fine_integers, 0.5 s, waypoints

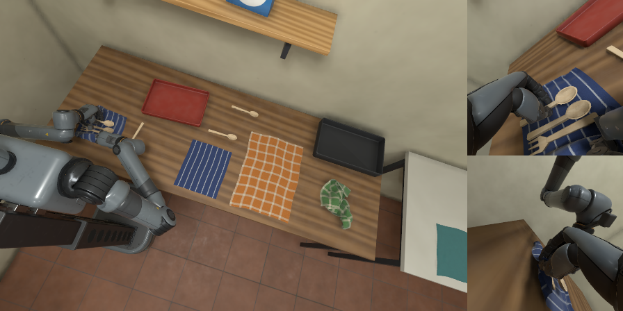R 306 16 37, 24 53 -81, -8 84 53, 0, tips 17 41 122, 24 54 123, 6 52 123, -14 43 56. L 403 86 35, 0 -1 -100, -100 -6 0, 6, tips 16 -36 124, 24 -57 125, 6 -59 125, -13 -42 58. Base. Camera -1 -585 1146, 35 -2 -94, 24 -96 11
30575,1575,3722,-195,27692,8133,0,1735,4100,12156,2415,5405,12324,560,5199,12289,-1354,4256,5627,40341,8644,3525,22780,-21547,86,592,1622,-3564,12409,2439,-5723,12532,560,-5887,12486,-1344,-4186,5795,0,0,0

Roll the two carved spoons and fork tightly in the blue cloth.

30568,1571,3726,-193,27690,8138,0,1835,4929,11835,2414,4890,12125,560,4872,12133,-1343,4260,5619,38492,8411,3838,23131,-21169,100,0,1731,-4481,12144,2440,-5138,12339,560,-5499,12327,-1323,-4111,5843,21,0,0
